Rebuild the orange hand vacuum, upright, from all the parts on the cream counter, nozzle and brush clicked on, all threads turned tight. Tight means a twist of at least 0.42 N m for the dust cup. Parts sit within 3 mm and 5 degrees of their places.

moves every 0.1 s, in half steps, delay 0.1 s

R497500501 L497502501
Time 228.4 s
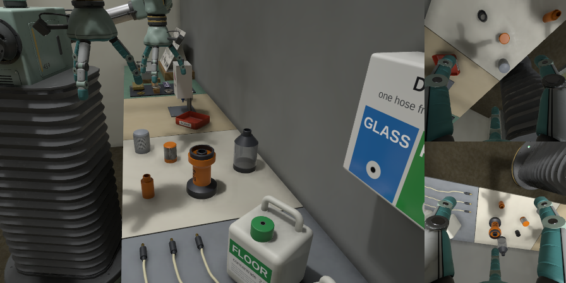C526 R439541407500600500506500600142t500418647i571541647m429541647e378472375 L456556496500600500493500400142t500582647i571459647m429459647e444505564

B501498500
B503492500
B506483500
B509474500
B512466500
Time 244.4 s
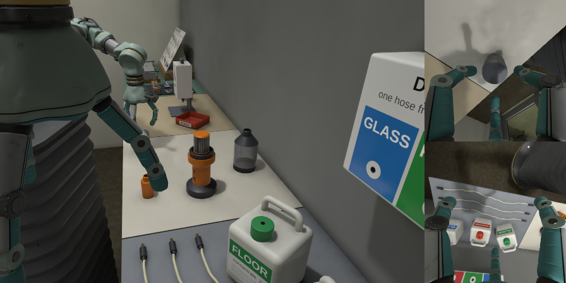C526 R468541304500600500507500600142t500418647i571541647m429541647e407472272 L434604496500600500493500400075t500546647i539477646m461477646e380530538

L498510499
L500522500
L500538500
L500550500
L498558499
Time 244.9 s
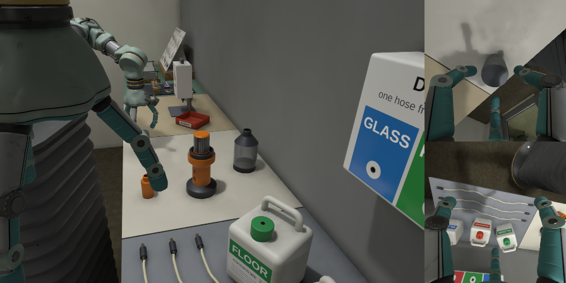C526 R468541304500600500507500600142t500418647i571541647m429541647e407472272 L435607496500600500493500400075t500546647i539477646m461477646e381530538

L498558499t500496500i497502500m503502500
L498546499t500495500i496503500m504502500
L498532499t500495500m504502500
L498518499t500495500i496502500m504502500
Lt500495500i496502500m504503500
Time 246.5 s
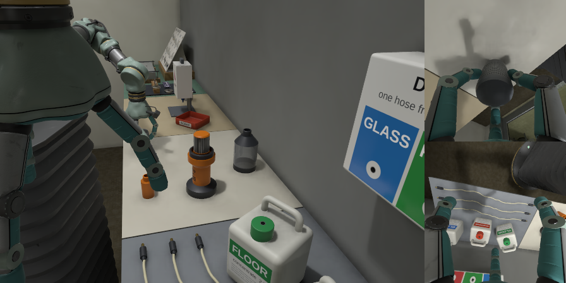C526 R468541305500600500507500600142t500418647i571541647m429541647e407472272 L435617496500600500493500400052t500533646i530482646m470483646e385531538

L541418457
L560408439
L567412427
L571416422
L572420420
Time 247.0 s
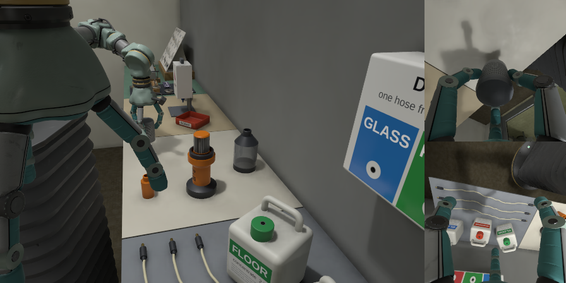C526 R468541304500600500507500600142t500418647i571541647m429541647e407471272 L443601487500600500493500400052t500533646i530482646m470483646e396530537

L573420418
L575420419i471518486m530515486
L575420419e619452452
L575422419
L572422420
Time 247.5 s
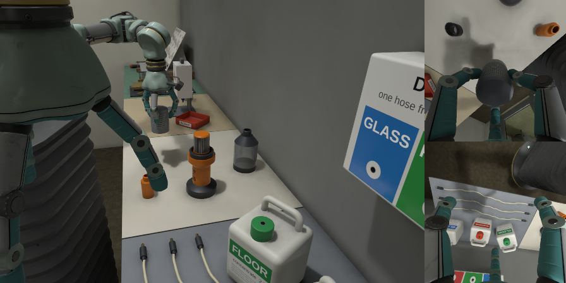C526 R468541304500600500507500600142t500418647i571541647m429541647e407471272 L459584470500600500493500400052t500533646i530483646m471483646e423524530

L573424418
L576428417
L580436413
L585452411
L587470407
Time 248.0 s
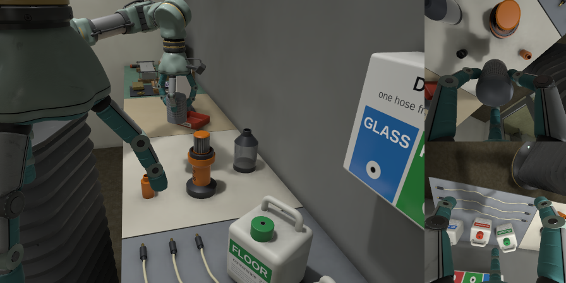C526 R468541304500600500507500600142t500418647i571541647m429541647e407471272 L476568452500600500493500400052t500533646i530483646m471483646e445513515

L580496413
L568514425
L543528451
L524530476
L505524493
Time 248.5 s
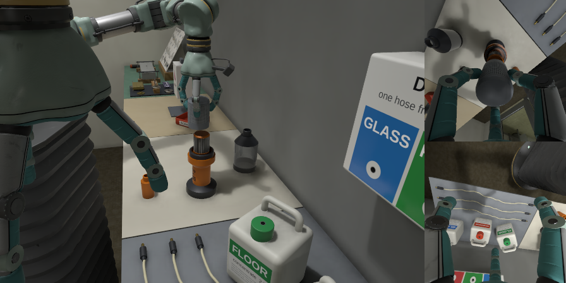C526 R468541304500600500507500600142t500418647i571541647m429541647e407471272 L492566434499600500493500400052t500533646i530483646m471483646e460510497

hold
L497504501i470516485
hold
hold
L497506501
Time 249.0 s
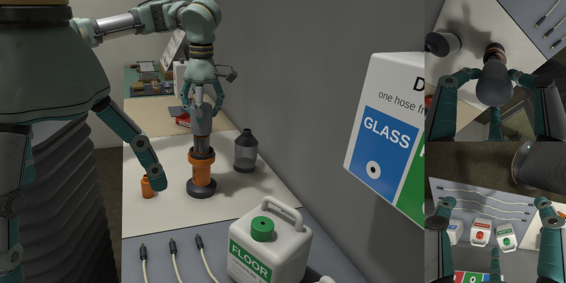C526 R468541304500600500507500600142t500418647i571541647m429541647e406471272 L493569434500600500493500400052t500532646i530482646m470483646e461512496

L499514502
L497528501
L497540501
L497548501
L499550502
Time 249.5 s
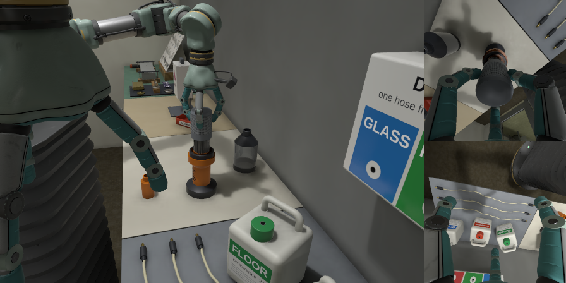C526 R468541304500600500507500600142t500418647i571541647m429541647e407471272 L493574434500600500493500400052t500532646i530482646m470483646e462514496

L497546501
L498538499
L498526499
L498516499
L497508501
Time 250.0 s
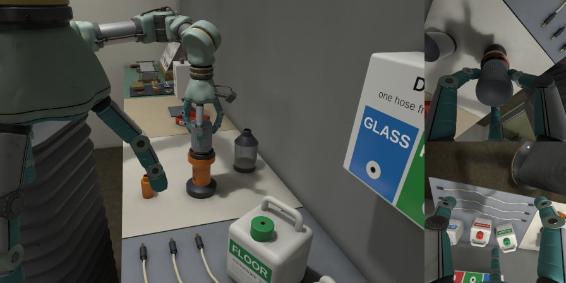C526 R468541304500600500507500600142t500418647i571541647m429541647e407471272 L493582434500600500493500400052t500532646i530482646m470483646e462520496

L497504501
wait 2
L498502499
hold
L498504499
L497506501
L497508501
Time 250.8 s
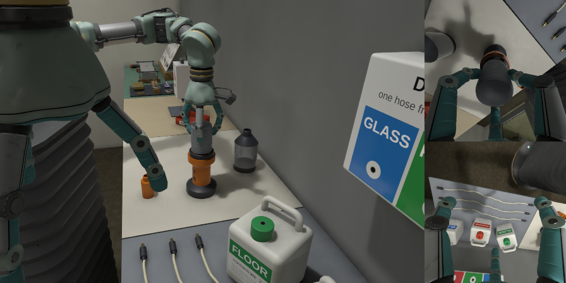C526 R468541304500600500507500600142t500418647i571541647m429541647e407471272 L493583434500600500493500400052t500532646i530482646m470483646e462520496

L497508501
hold
hold
hold
L497506501
L497510501
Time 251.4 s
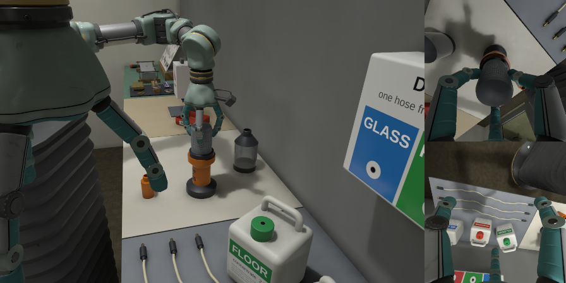C526 R468541304500600500507500600142t500418647i571541647m429541647e407471272 L493584434500600500493500400052t500532646i530482646m470483646e462521497

L497516501
L498516499
L498514499
hold
hold
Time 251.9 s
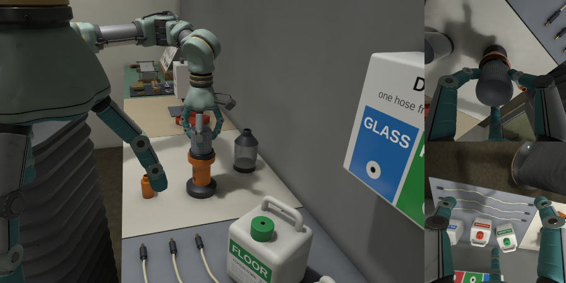C526 R468541304500600500507500600142t500418647i571541647m429541647e407471272 L493587434500600500493500400052t500532646i530482646m470483646e463523496

hold
Lt500488496i484509494m516508494
Lt500500501i499500500m501500500
Lt500501500i501499500m499499500
Lt500503500i502499500m498499500
Lt500503499i502499500m497499500
Lt500508500i506497500m494496500
Lt500508500i506497500m494496500
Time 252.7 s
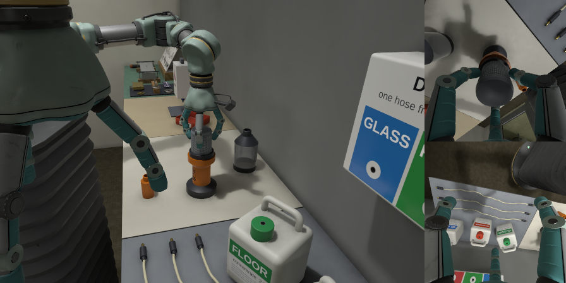C526 R468541304500600500507500600142t500418647i571541647m429541647e407471272 L493587434500600500493500400059t500537646i533481646m467481646e463523496

hold
Li502499500m498499500
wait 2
L499500502
L499498502
L497496501
L497490501500502500500t500509500i508496500m492496500
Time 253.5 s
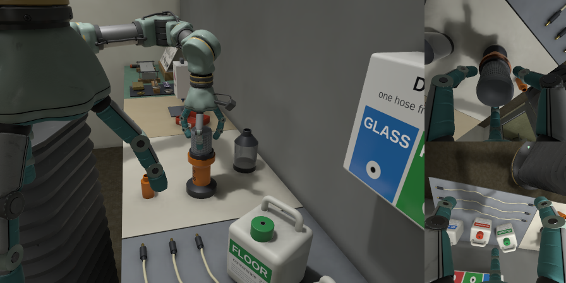C526 R468541304500600500507500600142t500418647i571541647m429541647e407471272 L493587434500600500493500400072t500544646i538478646m462478646e463523497

L498478499500508500500t500512500i511494500m489494500
L503454503500516500500
L507424510500528500500i505497500m495497500
L522412525500538500500
L542418544500544500500
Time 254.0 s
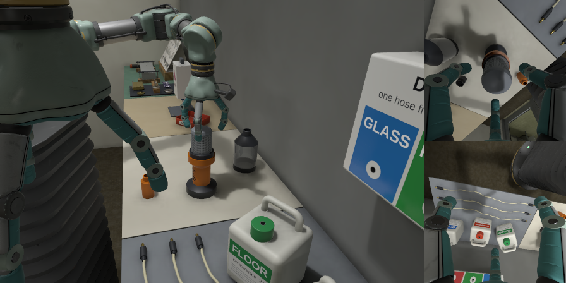C526 R468541304500600500507500600142t500418647i571541647m429541647e407471272 L494577434500600500482500402095t500555646i548472647m452472646e462518497

L561448564500544500500
L575478577500544500500
L580510581500544500500
L581532579500544500500
L576550575501544498500
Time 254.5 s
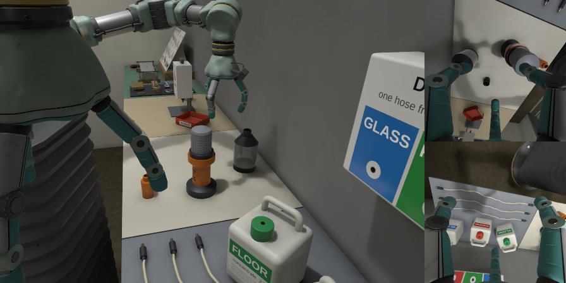C526 R468541304500600500507500600142t500418647i571541647m429541647e407471272 L509570448499600500452499412095t500555646i548472647m452472646e459510498

L569564572501546498500
L564574568501546498500
L560582563501546498500
L555584555501538498500
L542584543501528498500
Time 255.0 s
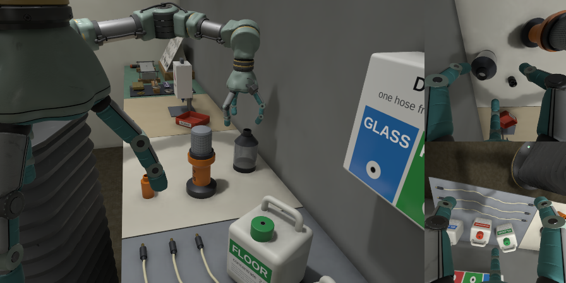C526 R468541304500600500507500600142t500418647i571541647m429541647e406471272 L524584463499600500426499433095t500555646i548472647m452472646e462516496

L528572530501516498500
L512556516500508500500
L504534506
hold
L498506499501500498500
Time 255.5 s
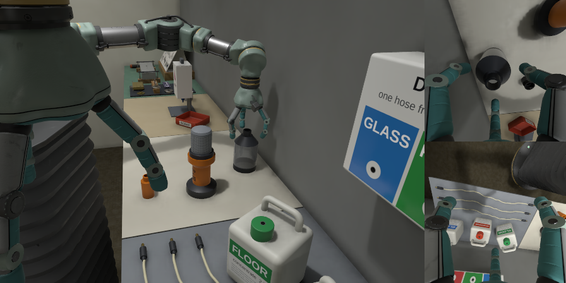C526 R468541304500600500507500600142t500418647i571541647m429541647e406471272 L529597468499600500419499441095t500555646i548472647m452472646e465525493

hold
hold
L497500501
L497504501
L500514500
L500528500
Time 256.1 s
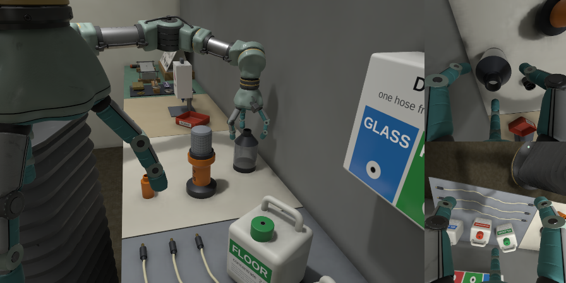C526 R468541304500600500507500600142t500418647i571541647m429541647e406471272 L529597468500600500419500441095t500555646i548472647m452472646e465525493

L500542500
L499552502
L497556501
L497550501t500494500i496502500m505503500
L498538499
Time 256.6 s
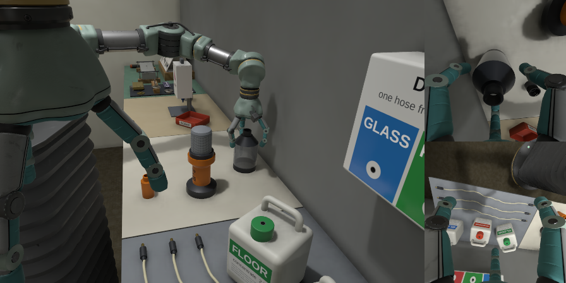C526 R468541304500600500507500600142t500418647i571541647m429541647e406471272 L529606468500600500419500441095t500555646i548472647m452472646e465530492

L498524499i496502500
Lt500495500i496503500m504502500
Lt500495500i496503500m504502500
Li496503500m504502500
Lt500495500i496502500m504503500
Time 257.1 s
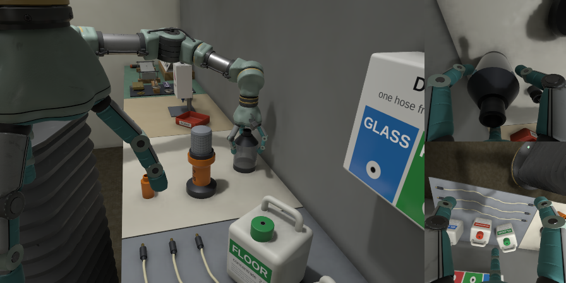C526 R468541304500600500507500600142t500418647i571541647m429541647e406471272 L529611468500600500419500441081t500547646i543476647m458476646e466533492

Lt500495500i499500500m504503500
Lt500494499i492504499m508504499
Lt500482496i475514494m524514494
Lt500470490i461523484m538522484
Lt500467489i458524481m541524481
L498492499500498500500m541523481
L498480499500492500500
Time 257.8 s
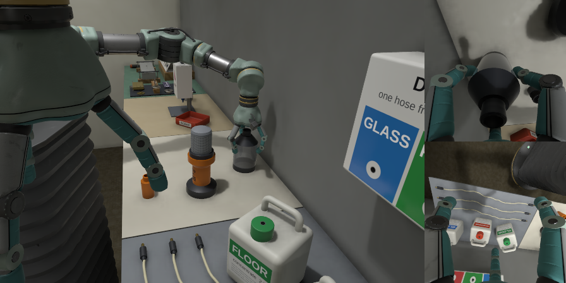C526 R468541304500600500507500600142t500418647i571541647m429541647e406471272 L529611468500600500419500441073t500542646i540477646m461478646e466533492

L493452495500482500500
L484422486500470500500
L475396478500462500500
L467386470500458500500
L462384466500456500500
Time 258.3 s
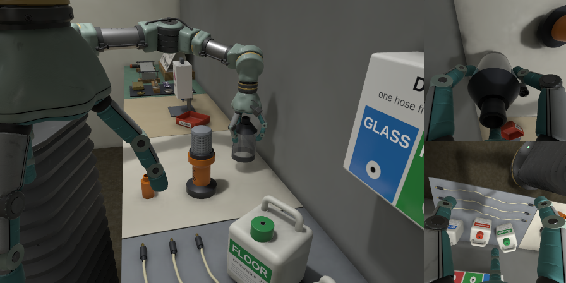C526 R468541304500600500507500600142t500418647i571541647m429541647e406471272 L527597466500600500431500428072t500542646i540477646m462478646e464526494

L461386465500456500500
L459388464500454500500
L458388462500454500500
L457390459500454500500
L455390458500456500500
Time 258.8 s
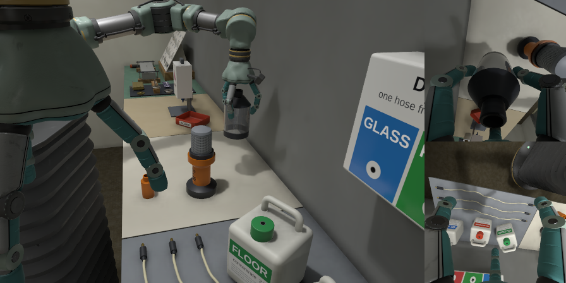C526 R468541304500600500507500600142t500418647i571541647m429541647e406471272 L519572458500600500459501409072t500542646i540477646m462478646e461513497

L449400451499456502500
L440412443499456502500
L428434431499456502500
L418458423500456500500e501490494
L416486422500460500500e508506491
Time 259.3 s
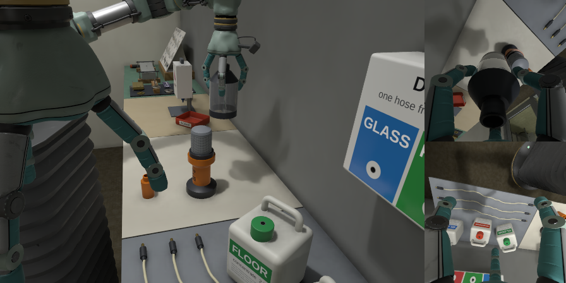C526 R468541304500600500507500600142t500418647i571541647m429541647e407471272 L506553446500600500491500400072t500542646i540477646m462478646e458501496

L424510429500466500500e513518490
L442524448500476500500e512518492
L464530469m541522481
L482526486
hold
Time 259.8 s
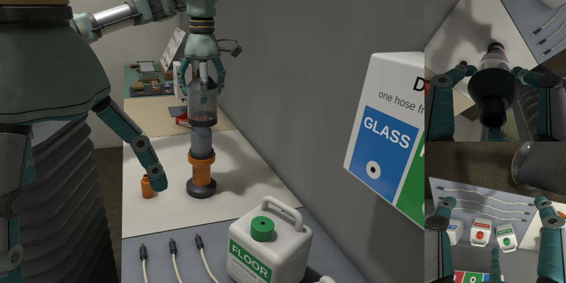C526 R468541304500600500507500600142t500418647i571541647m429541647e407471272 L493555434500600501511501401072t500542646i540477646m462477646e460504495

hold
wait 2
L497506501
L498514499
L496530498
L496542498
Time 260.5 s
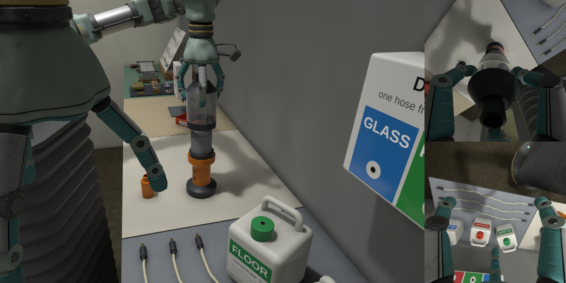C526 R468541304500600500507500600142t500418647i571541647m429541647e407471272 L493557433500600500511500401072t500542646i540477646m462477646e460505495

L497550501
L499552502
L497554501
L497552501
L496546500
